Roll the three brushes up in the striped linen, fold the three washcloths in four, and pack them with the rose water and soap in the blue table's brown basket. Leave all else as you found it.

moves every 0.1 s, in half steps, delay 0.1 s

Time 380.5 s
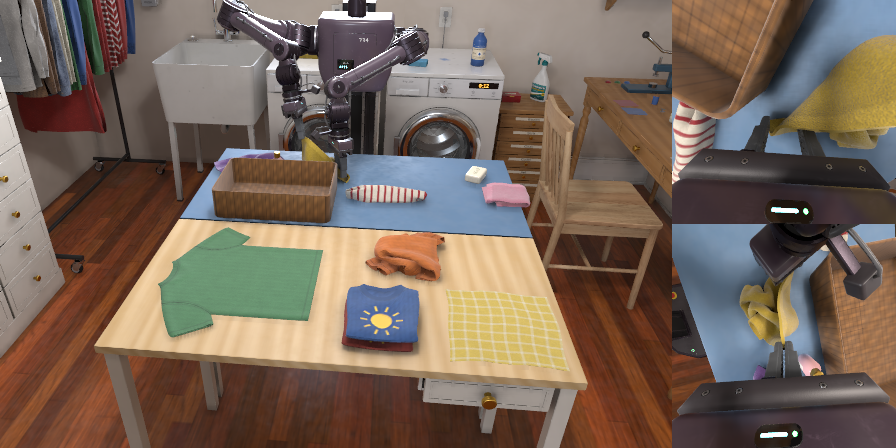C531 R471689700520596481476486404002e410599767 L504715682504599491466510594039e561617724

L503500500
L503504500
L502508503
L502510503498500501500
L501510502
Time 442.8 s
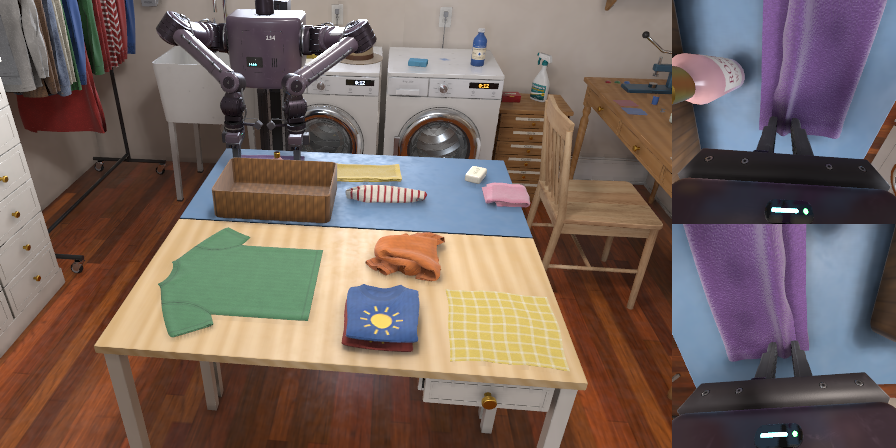C531 R412718710500600500495500400024e361606748 L465718707500600500506500600023e520611741

R499498496500500500505 L498498497500500500505
R499500496 L498498497
R498500497500500500505 L499498496500500500505
R498498497 L500498497
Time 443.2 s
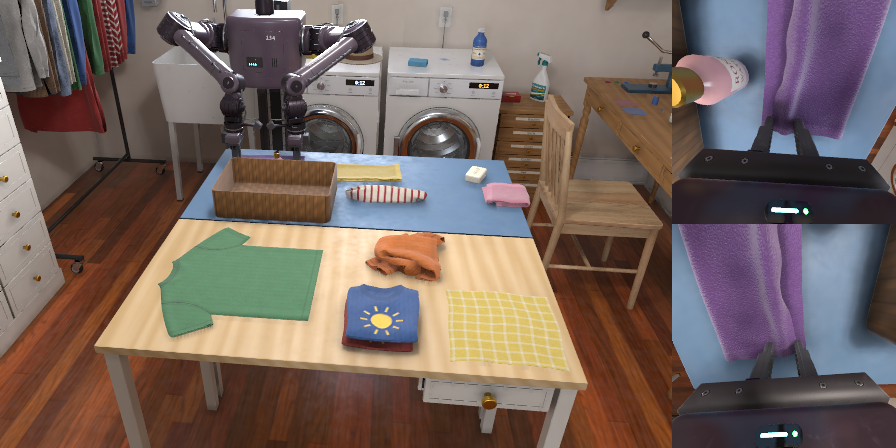C531 R412718709500600500495500400029e361607747 L465718706500600500506500600028e520611740

R499498496 L500498497
L499498496
R499500498
hold
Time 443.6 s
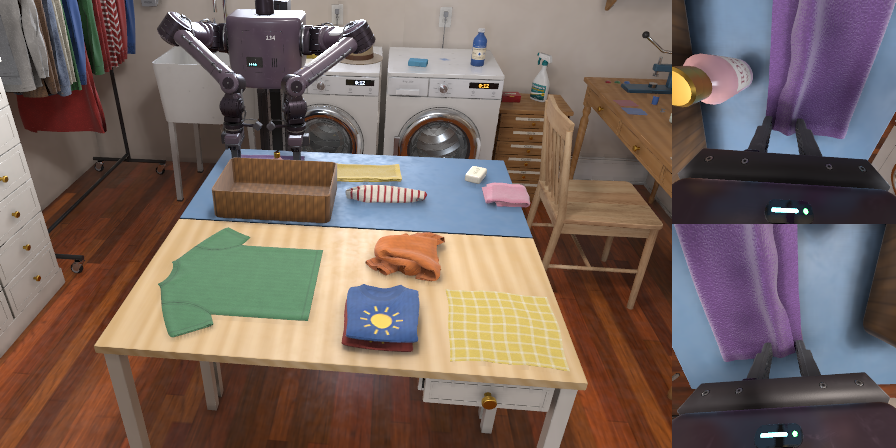C531 R411718707500600500495500400034e362607747 L465718704500600501506499600033e519611740

hold
R500498503
hold
hold
L498500501
R498500501
hold
L498498501
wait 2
R497478502 L500478503497500500500
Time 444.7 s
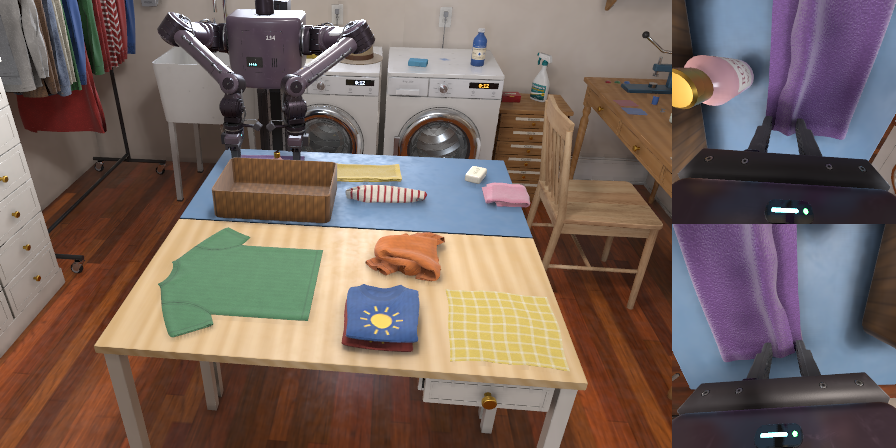C531 R411718707500600500495500400034e362607747 L465718704500600501506499600033e519611740

R496458505 L498458504497498500500
R498458507 L499454506e502476509
R501472507499498498500 L501464507
R504478505500492500500 L502470506
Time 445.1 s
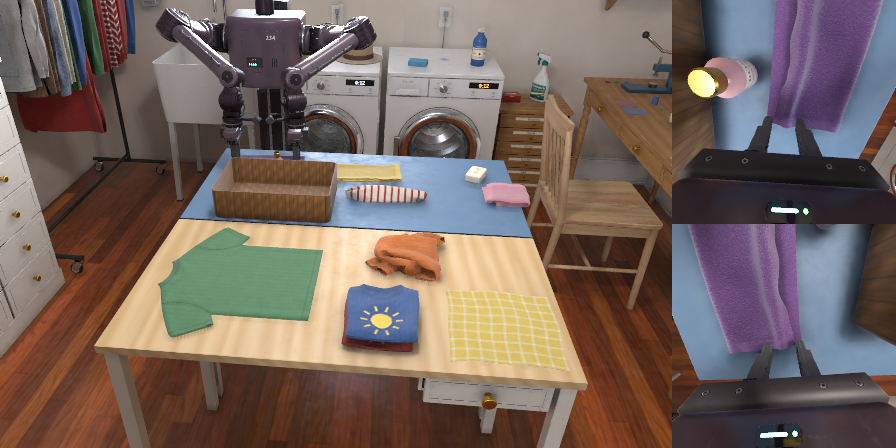C531 R411712708500600500495500400034e360604749 L465711704500600499505501600033e521608742

R505480504500488500504e511484504 L504472505
R508482507500484500500 L506474505
R510482510500478500506 L508474507500502500500
R514482512500474500500 L509474508
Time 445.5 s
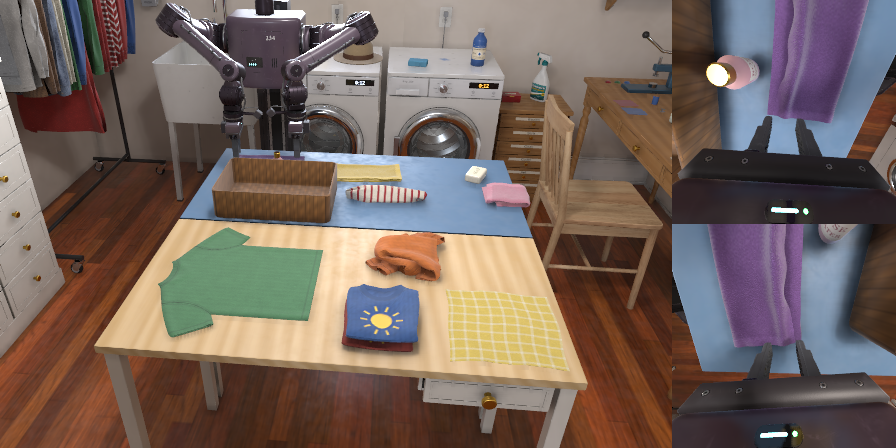C531 R412707708500600500503500400034e361600750 L466705705500600499505501600033e522605744

R516484511500472500503 L509474505
R517486509500468500500 L512478506
R517486509500466500503 L512480506
R519488511500464500500 L513480507
